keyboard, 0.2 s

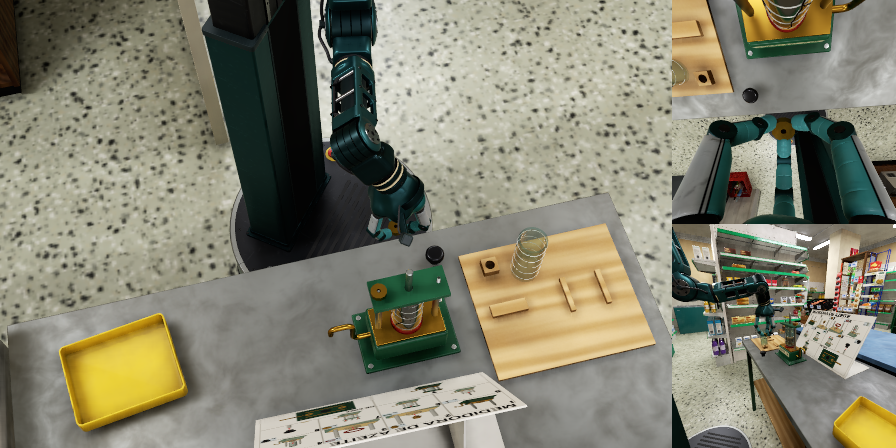R 50 1500 817, 1 100 1, -93 0 37, 21, tips 0 -19 151, 16 9 152, -16 9 151. Base. Camera 1668, -3 88 48, 100 4 0

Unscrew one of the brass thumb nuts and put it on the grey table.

> a1 f48 w1 e7 x15
